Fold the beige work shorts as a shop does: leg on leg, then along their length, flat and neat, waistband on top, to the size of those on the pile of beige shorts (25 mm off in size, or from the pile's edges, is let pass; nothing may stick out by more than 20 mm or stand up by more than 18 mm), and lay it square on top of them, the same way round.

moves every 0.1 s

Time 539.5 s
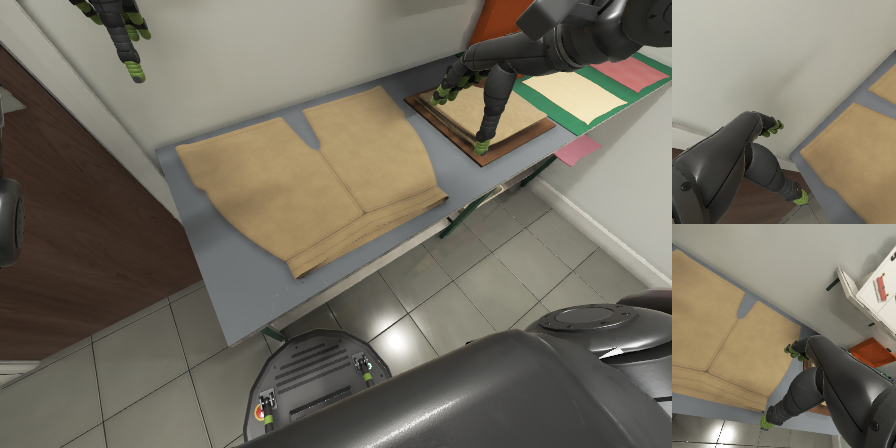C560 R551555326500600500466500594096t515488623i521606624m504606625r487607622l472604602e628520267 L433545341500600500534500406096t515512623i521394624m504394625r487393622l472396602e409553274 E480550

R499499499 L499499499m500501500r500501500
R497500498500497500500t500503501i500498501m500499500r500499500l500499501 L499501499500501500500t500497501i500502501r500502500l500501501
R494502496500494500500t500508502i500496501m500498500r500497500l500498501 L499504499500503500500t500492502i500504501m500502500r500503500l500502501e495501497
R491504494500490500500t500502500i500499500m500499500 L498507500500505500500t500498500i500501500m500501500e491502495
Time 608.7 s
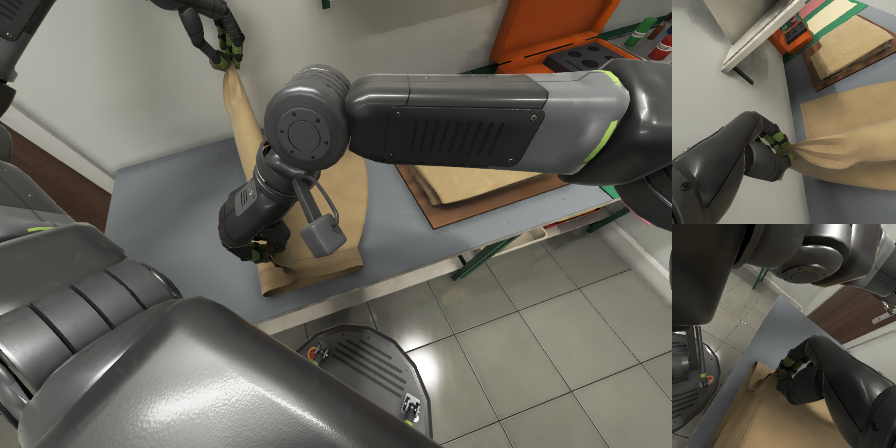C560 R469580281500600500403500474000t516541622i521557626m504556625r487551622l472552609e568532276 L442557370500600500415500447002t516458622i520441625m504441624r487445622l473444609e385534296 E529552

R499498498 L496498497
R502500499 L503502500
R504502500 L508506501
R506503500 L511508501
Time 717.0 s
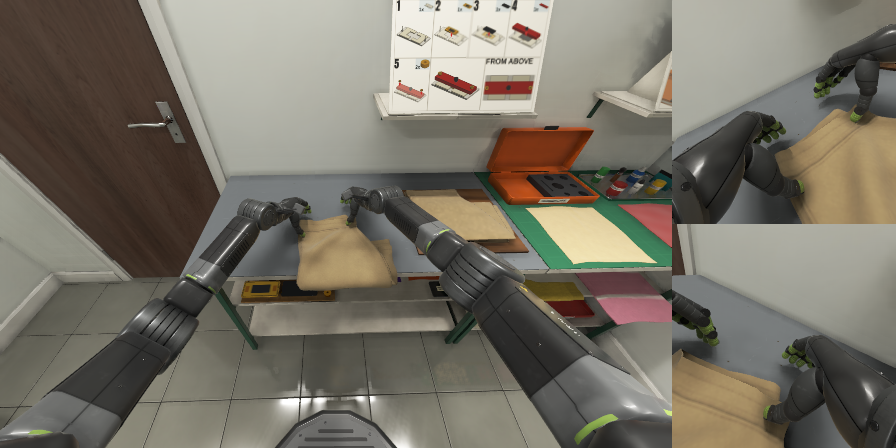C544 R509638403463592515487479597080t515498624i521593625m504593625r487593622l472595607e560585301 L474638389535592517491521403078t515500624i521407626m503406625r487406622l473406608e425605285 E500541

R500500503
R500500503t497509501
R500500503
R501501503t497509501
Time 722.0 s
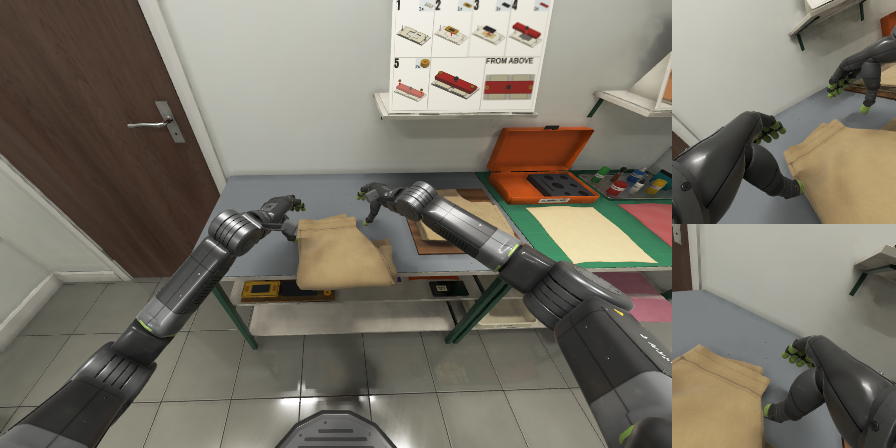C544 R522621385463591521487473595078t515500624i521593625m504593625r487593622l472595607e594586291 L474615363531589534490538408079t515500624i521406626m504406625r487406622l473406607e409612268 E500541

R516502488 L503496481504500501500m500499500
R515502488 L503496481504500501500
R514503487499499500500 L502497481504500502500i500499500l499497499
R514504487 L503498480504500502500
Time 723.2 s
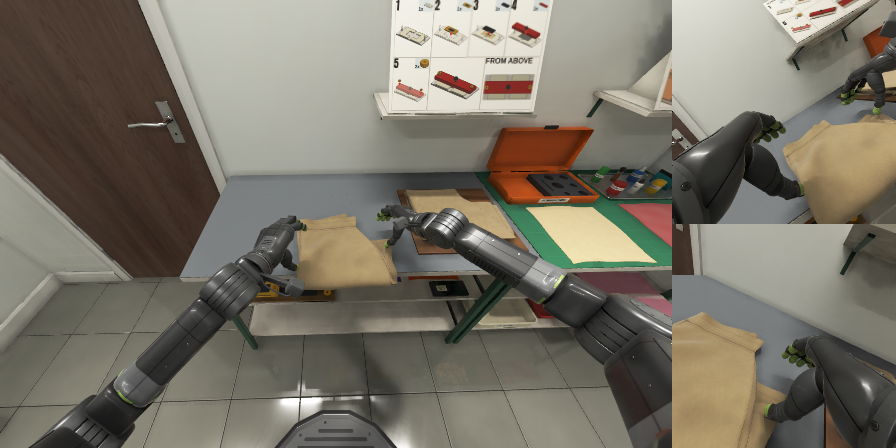C544 R537631372463591519487475596078t515500624i521593625m504593625r487593622l472595607e608589279 L477613340526582550488555417082t515502624i521405626m504405625r487404622l472404607e406620250 E500541

R501512499 L503503477506500500500
R500512499 L503505477507500500500
R499510499 L503505477507500500500m500499500r500499499l500498499
R499506499 L503506478506500500500
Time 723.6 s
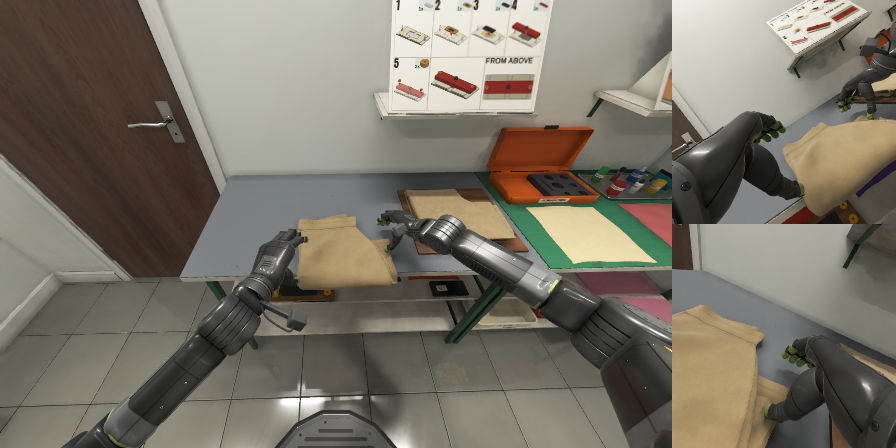C544 R537636372463591518487475596078t515500624i521593625m504593625r487593622l472595607e607591278 L479615331526577558488562423083t515502624i521404626m504404625r487404622l472405607e407623238 E500541

L503507479506500500500
R500501501 L503508479506500500500
R500501502t499500500 L503508479507500500500t500501500
R500500504 L503509480507500500500
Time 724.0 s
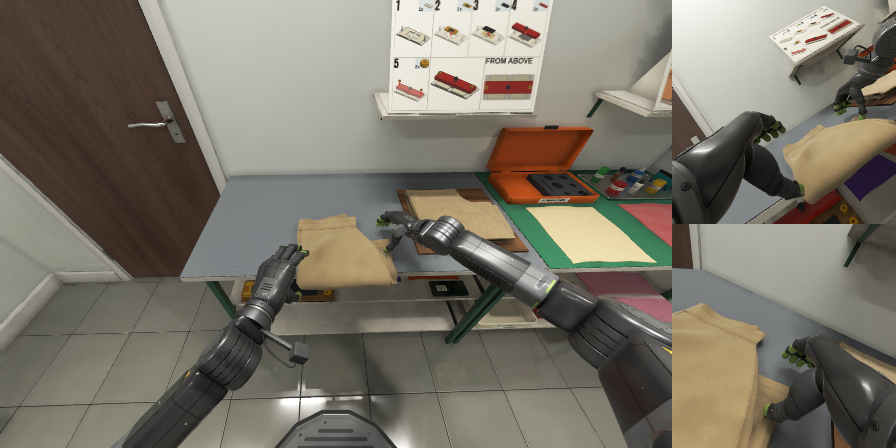C544 R537637373463591518487475596078t516500624i521593625m504593625r487593622l472595607e606591279 L480617323526572564488569428083t515502624i521404626m504404625r487403621l473405607e409626225 E500541

R500500504t498500500 L503510482506500500500
R500500505 L503510483506500500500e507500469
R500500505 L502509485506500500500i500499500m500499500r500499500e509499469
R500500506t498501500 L502509486506500500500
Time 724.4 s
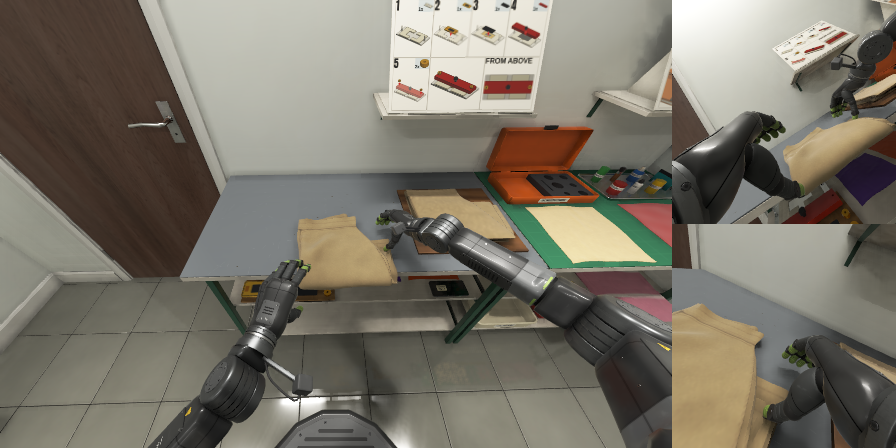C544 R537637375463591518487475596079t516499624i521593625m504593625r487593622l472595607e605591280 L481621316525566571487575435085t515503624i521404626m504404625r487403621l473405607e412626211 E500541

R499500506 L501510486506500500500
R499500506t497502500 L502512486506500500500
R499500506t497503501 L502512487506500500500t500501500l499497499
R500500506 L502512489505500500500
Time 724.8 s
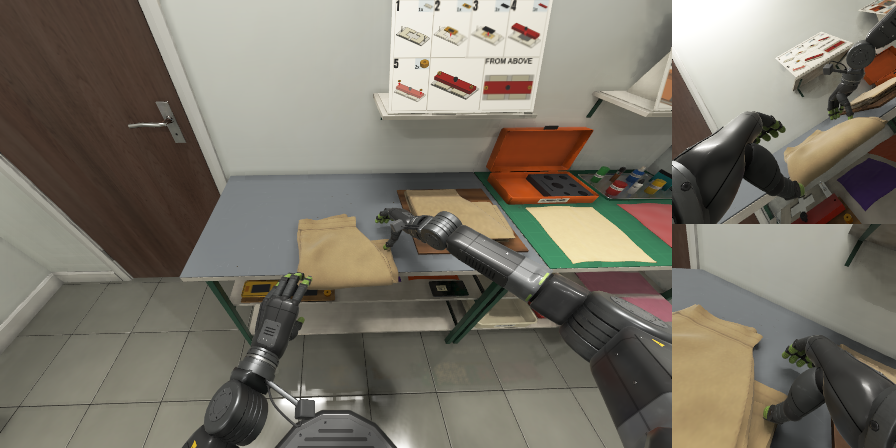C544 R537637377463591518487475596080t515498624i521593625m504593625r487593622l472595607e604591282 L482625311525560576487580441085t514503624i521403626m504403625r487403621l473404607e422625196 E500541

R500500506t498504501 L501513490505500500500
R500500506t498505500 L501514490505500500500
R500500506t498505500 L501515490504500500500e580484467
Rt499505500 L501510493e540490485
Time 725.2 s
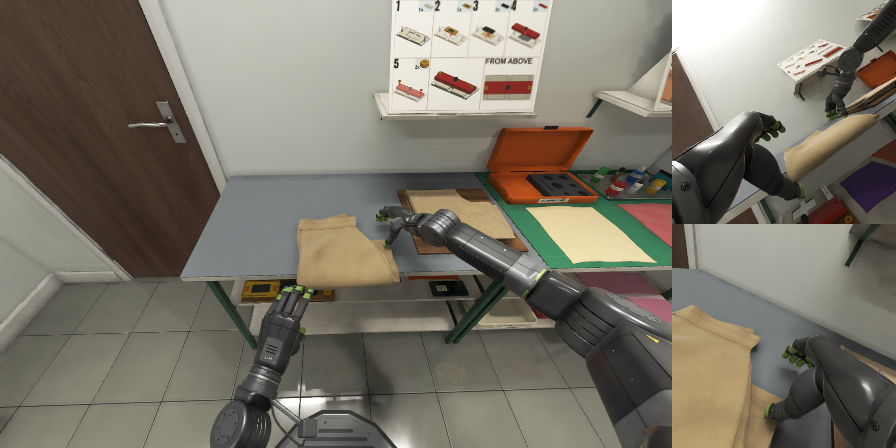C544 R537637379463591518487475596077t514501625i521593625m504593625r487593622l472595607e603590283 L483631307525555580487583446086t514504624i521403626m504403625r487403621l472402606e450621181 E500541

L500502498502500500500e499499498
R498500501t499501500 Le482503503
L498500501500500500500
Rt500499500 Le486502503
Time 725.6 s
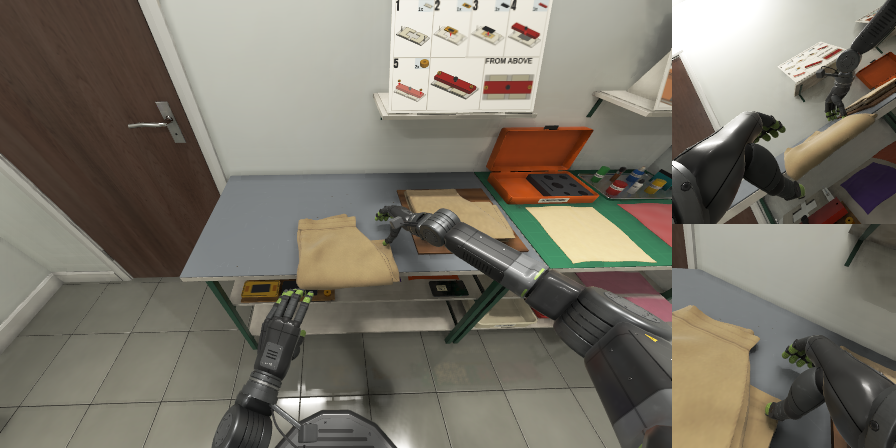C544 R537637379463591519487475596075t514503625i521593625m504593625r487593622l472595607e603590283 L483632306525554581487584448086t514504624i521403626m504403625r487403621l472402606e448621181 E500541

hold
Rt500499500 Le489502503
Rt500499500
Rt500498500 Le491502503
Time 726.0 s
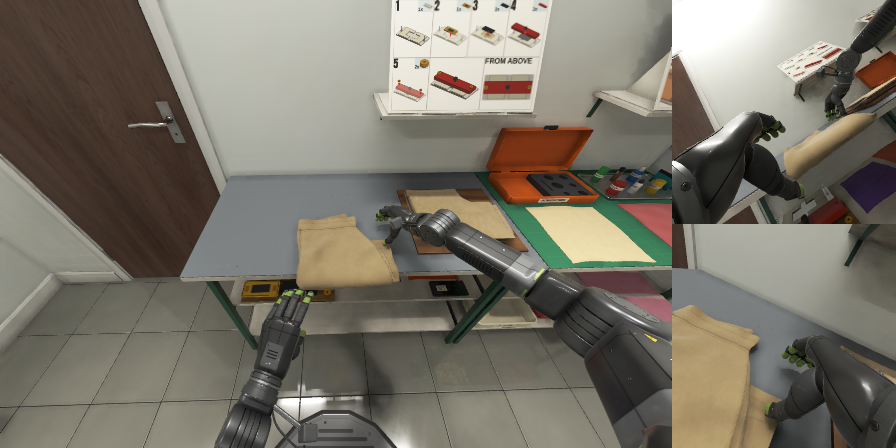C544 R537637379463591519487475596076t514502625i521593625m504593625r487593622l472595607e602590283 L482632306525554580487584448086t514504624i521403626m504403625r487403621l472402606e444621182 E500541

hold
L500499500e492501502
Rt500498499 Le493501502
hold
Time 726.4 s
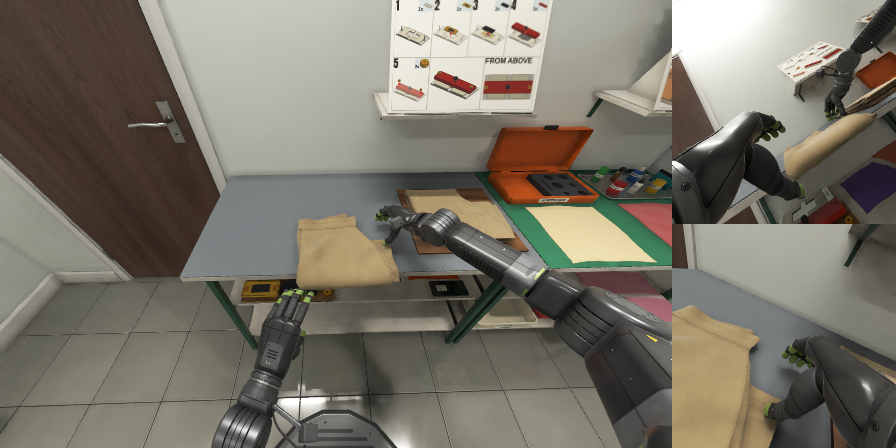C544 R537637379463591519487475596077t515501625i521593625m504593625r487593622l472595607e603590283 L483631306525554580487584448086t514504624i521403626m504403625r487403621l472402606e441622182 E500541

Le495500502
hold
Rt500499500 Le493501503
hold
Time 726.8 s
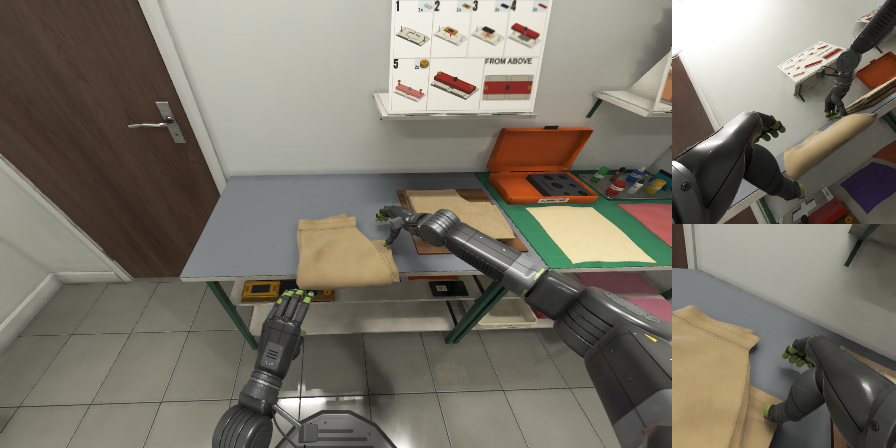C544 R537637379463591519487475596078t515500624i521593625m504593625r487593622l472595607e602590283 L483632306525554580487584448086t514504624i521403626m504403625r487403621l472402606e439622183 E500541

Li500499500m500499500r500499500e491501503
R499499502 L500503498501500500500
R499500504 L500510494503500500500
R499500505 L500513493504500500500
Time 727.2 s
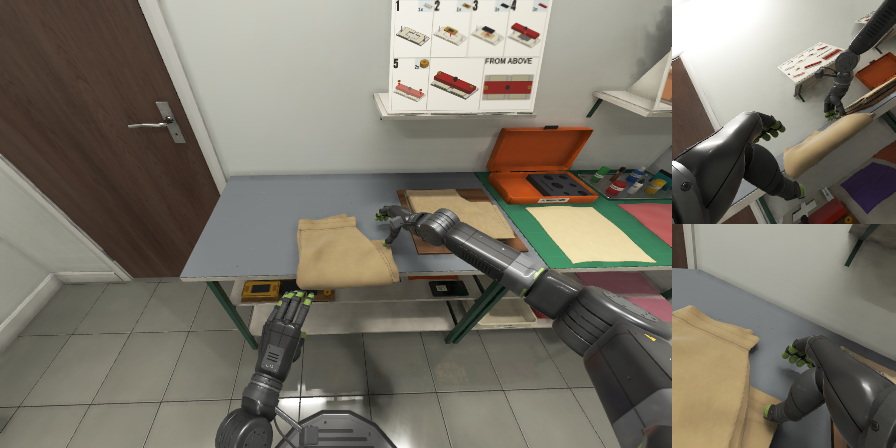C544 R537637380463591518487475596079t515499624i521593625m504593625r487593622l472595607e602590284 L483633305525553581487585449087t514504624i521402626m504402625r487402621l472402606e434622184 E500541

R499500505t500501501 L500513493504500500500
R500500505 L501512494504500500500
R500499504 L501512494504500500500
R500499503t500501500 L500508496
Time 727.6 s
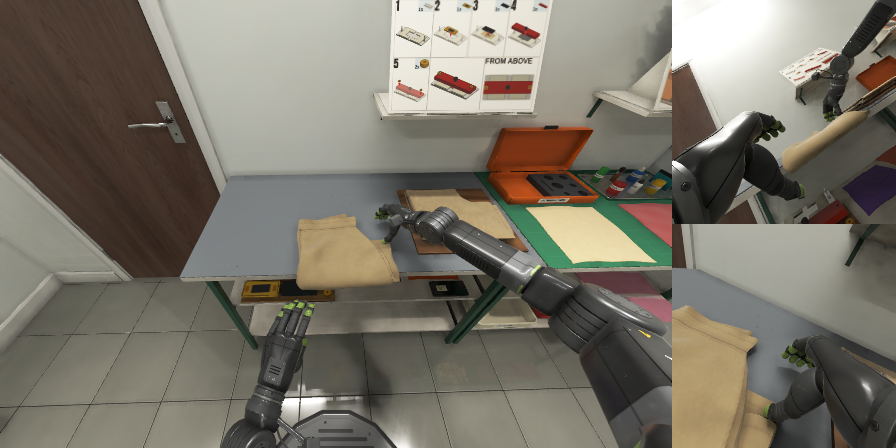C544 R537637382463591518487475596078t515500625i521593625m504593625r487593622l472595607e601590285 L483638303525548584487588454087t514504624i521402626m504402625r487402621l472402606e429622186 E500541

hold
hold
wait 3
R499499501 L499500501
hold
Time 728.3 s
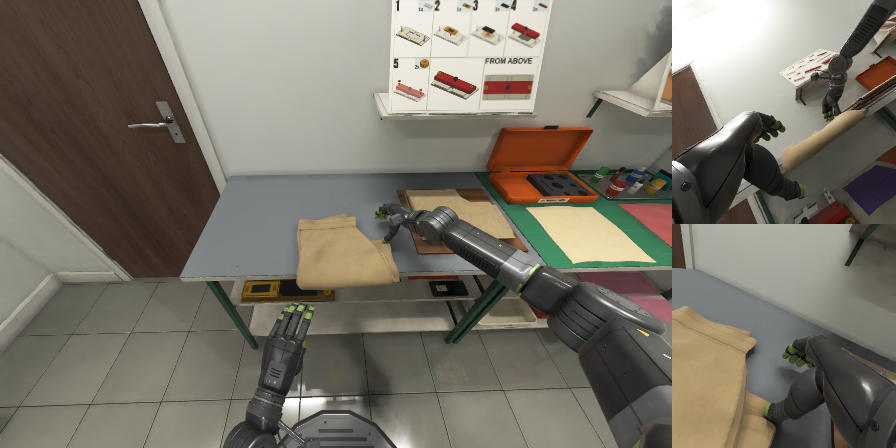C544 R537637382463591519487475596077t515500625i521593625m504593625r487593622l472595607e601590285 L483639302525547585487588455087t514504624i521402626m504402625r487402621l472402606e428622186 E500541

hold
hold
R499495500
R499490499e504493502 L499499500
R500487499
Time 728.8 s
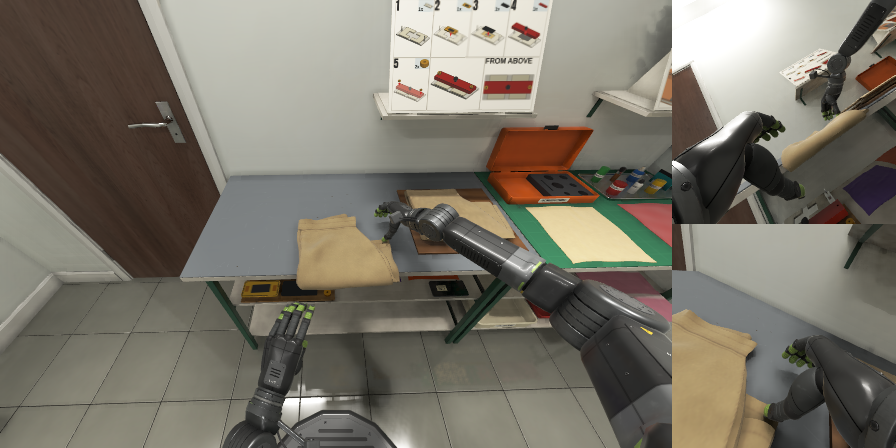C544 R537635382463591519487475596077t515500625i521593625m504593625r487593622l472595607e601588285 L483639302525547585487588455087t514504624i521402626m504402625r487402621l472402606e428622186 E500541

R500489498
R500492495
R500495492
R500498487
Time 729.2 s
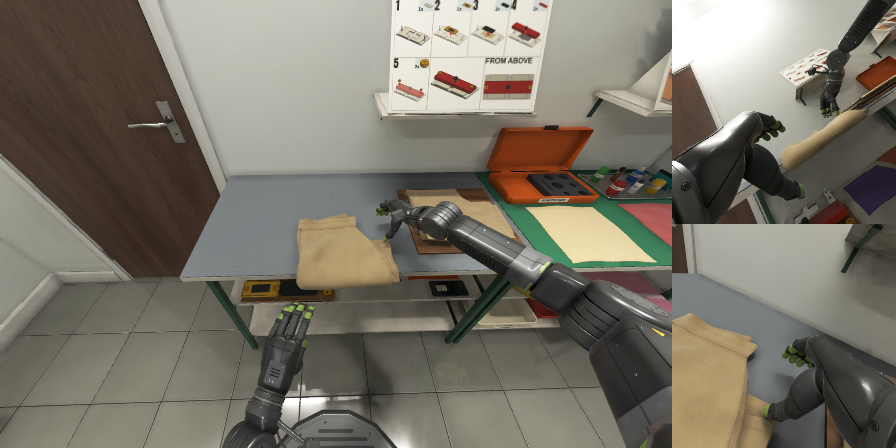C544 R537632380463591519487475596077t515500625i521593625m504593625r487593622l472595607e603587284 L483639302525547585487588455087t514504624i521402626m504402625r487402621l472402606e428622186 E500541

R501498485
R501499486
R500501489
R499505492
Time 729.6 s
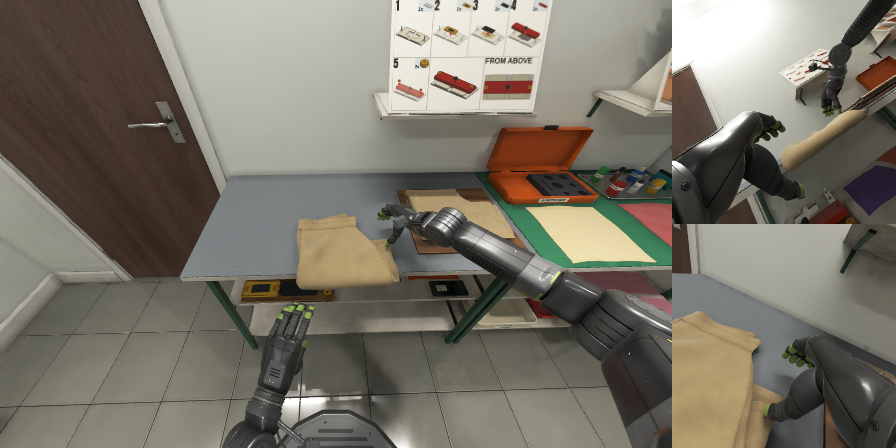C544 R538632375463591519487475596077t515500625i521593625m504593625r487593622l472595607e607588281 L483639302525547585487588455087t514504624i521402626m504402625r487402621l472402606e428622186 E500541

R499509495
R499511498
R499511499
R499508499
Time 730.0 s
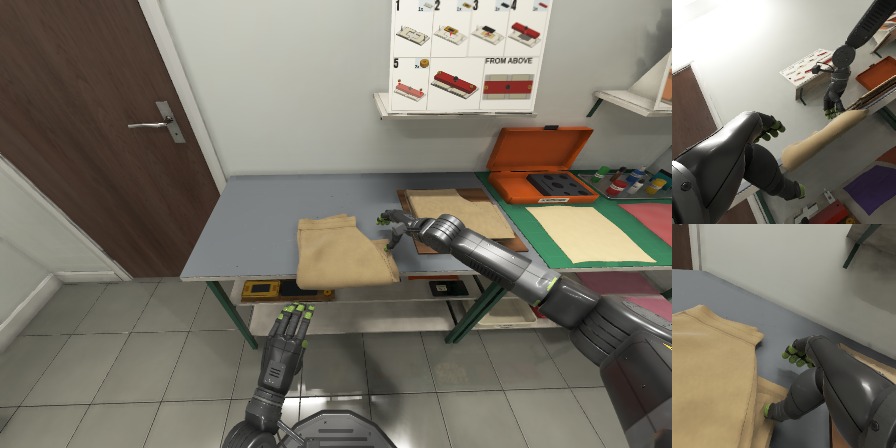C544 R537636373463591519487475596077t515501625i521593625m504593625r487593622l472595607e607590280 L483639302525547585487588455087t514504624i521402626m504402625r487402621l472402606e428622186 E500541

R499504500
R500503500
R500503501
R500502502t499499499
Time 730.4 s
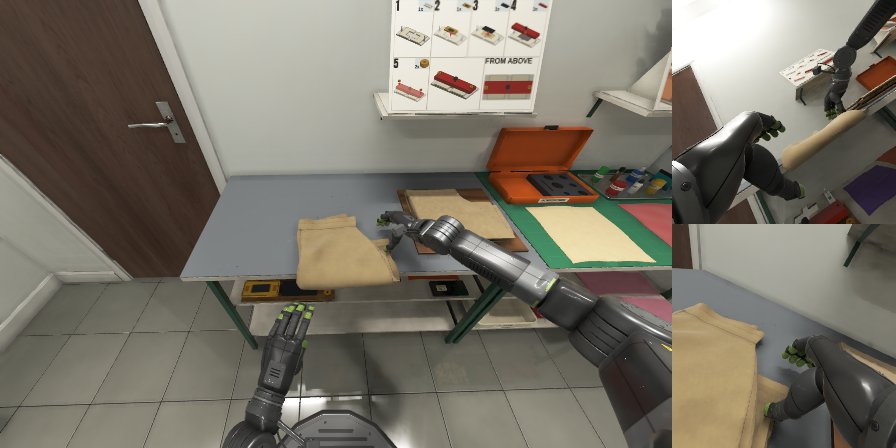C544 R537637374463591518487475596077t516501625i521593625m504593625r487593622l472595607e606591280 L483639302525547585487588455087t514504624i521402626m504402625r487402621l472402606e428622186 E500541

R499502503t499498499
R499502504
R500501505
R500501506
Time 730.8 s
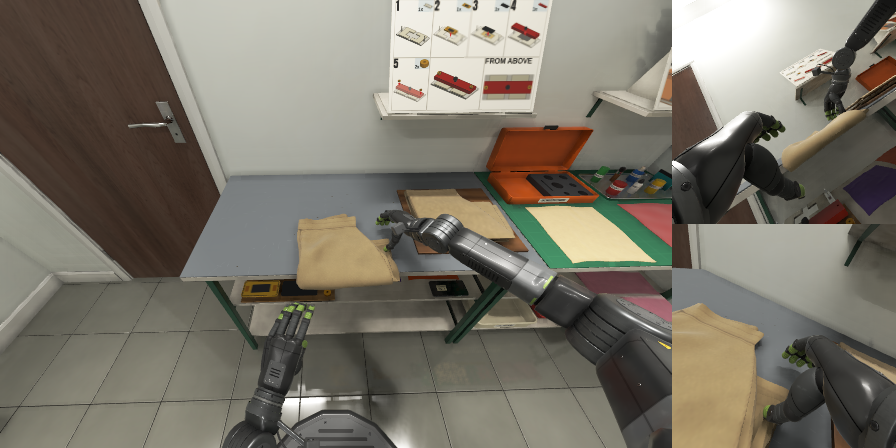C544 R537637375463591518487475596079t516499624i521593625m504593625r487593622l472595607e606590281 L483639303525547585487588455087t514504624i521402626m504402625r487402621l472402606e428622186 E500541

R500501506t498501501
R499501506
R499501507t497503501
R499501507t497505501
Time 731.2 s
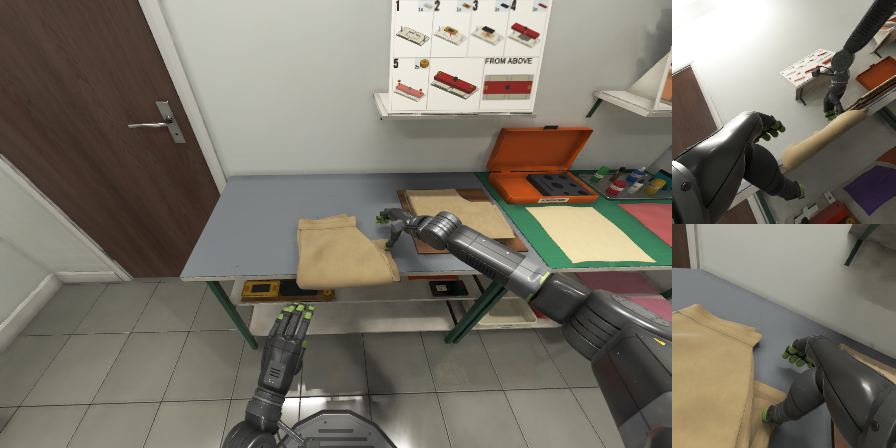C544 R537637377463591518487476596082t516495624i521593625m504593625r487593622l472595607e604590282 L483639303525547585487588455087t514504624i521402626m504402625r487402621l472402606e428622186 E500541

R500502507t497507501
R500502507t497508500
R500502507t497508500
R500502507t497508500
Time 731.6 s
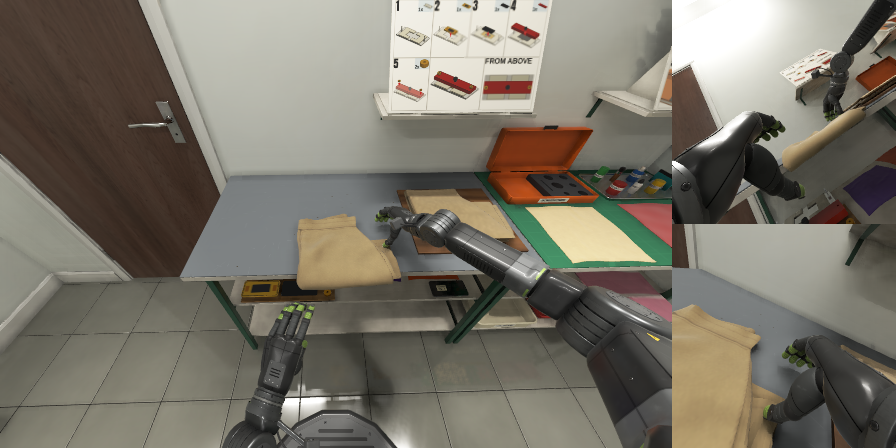C544 R537637379463591518487476596079t515499624i521593625m504593625r487593622l472595607e603590283 L483639303525547585487588455087t514504624i521402626m504402625r487402621l472402606e428622186 E500541

R500501506
R500501505
R500501505
hold
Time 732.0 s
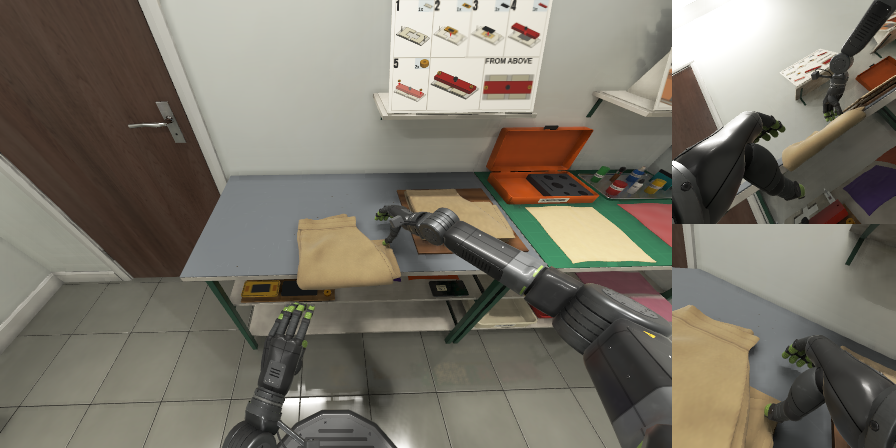C544 R537637381463591518487476596077t515501624i521593625m504593625r487593622l472595607e602589284 L483639303525547585487588455087t514504624i521402626m504402625r487402621l472402606e428622186 E500541

hold
hold
R500491502t497503501i500501500m500501500r500501499l500501500
R500483502
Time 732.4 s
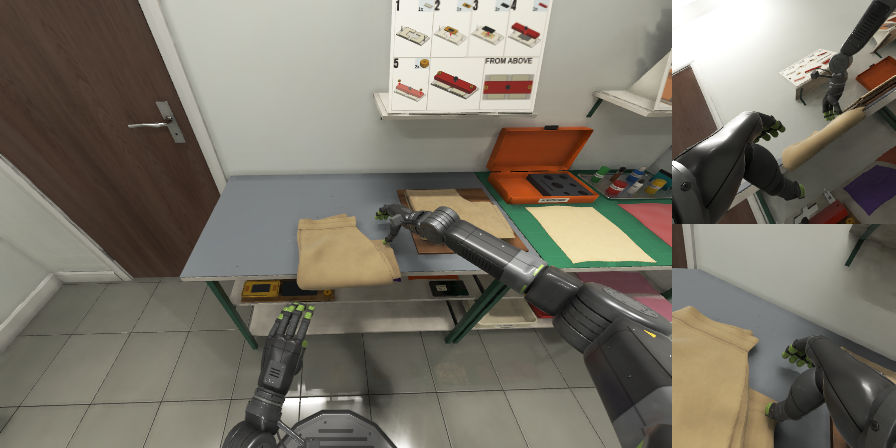C544 R537635381463591518487475596075t513503625i521593625m504593625r487594622l472595607e602589284 L483639302525547585487588455087t514504624i521402626m504402625r487402621l472402606e428622186 E500541

R500479502500500499500t499500501i500501500r500501500
R499482500498500498500t502496500i500501500m500501500r500502500l500502499
R497486500496500497500r500501500
R496490501494500495500t502496499i500501500m500502500r500501500
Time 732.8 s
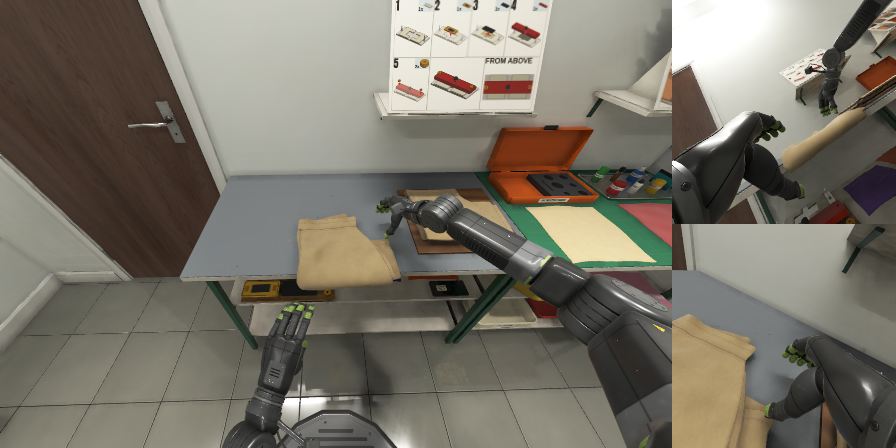C544 R537629381466593515486479597079t514500625i521594625m504594625r487595621l473594607e603586286 L483639302525547585487588455087t514504624i521402626m504402625r487402621l472402606e428622186 E500541

R493492501492500494500i500501500e491486514
R491492501491500493500t501498500i500501500r500501500l499503499e489485515
R488493500491500492500i500501500e486486516
R485494499492500492500t500499500i500501500m500501500r500501500
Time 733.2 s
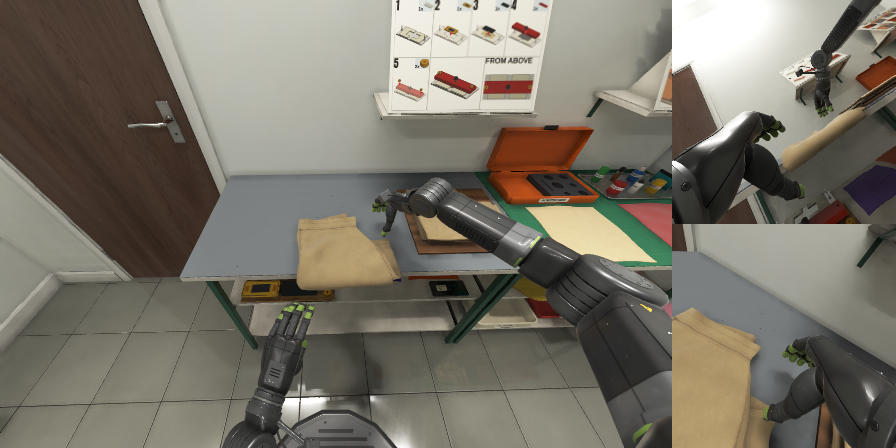C544 R534627380476597504485492599083t515498625i521596625m504596625r487596621l472596606e598580291 L483639302525547585487588455087t514504624i521402626m504402625r487402621l472402606e428622186 E500541

R483494499491500493500t500499500i500501500
R481494499491500493500i500501500m500501500r500501500l500501499
R478495499491500492500t500499500
R476495499491500492500t500499500i500501500m500501500r500501500l500502499
